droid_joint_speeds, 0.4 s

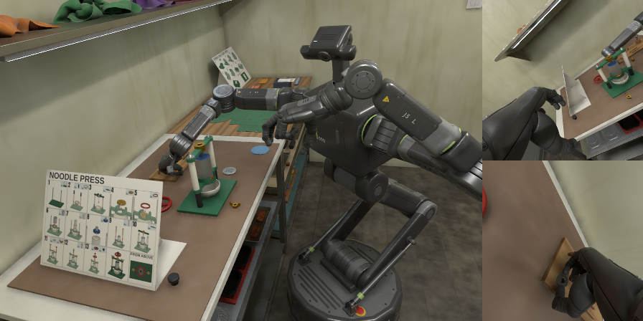R joints 104 47 -112 79 56 -87 75, 581 -438 21, -29 -29 -91, 71 -71 0, 12, tips 17 27 107, 18 64 108, 6 43 74, -10 41 65, -21 39 59. L joints 127 69 -72 108 111 -74 7, 440 235 384, 22 -20 -96, -71 64 -30, 66, tips 15 -6 124, 24 -87 125, 7 -88 125, -10 -41 66, -21 -39 60. Torso joints 188. Base. Camera 830 823 736, -36 -80 -48, -88 46 -10

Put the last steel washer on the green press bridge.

[0.00, 0.00, 0.00, 0.00, 0.00, 0.00, 0.00, 0.93, 0.002, 0.012, -0.002, 0.003, -0.012, -0.003, 0.000, 0.000, -0.010, 0.000, 0.000, -0.008, 0.002, 0.002, -0.007, 0.00, 0.00, 0.00, 0.00, 0.00, 0.00, 0.00, 0.31, 0.000, 0.000, 0.000, 0.000, 0.000, 0.000, 0.000, 0.000, 0.000, 0.000, 0.000, 0.000, 0.000, 0.000, 0.000, 0.000, 0.000, 0.000, 0.000]
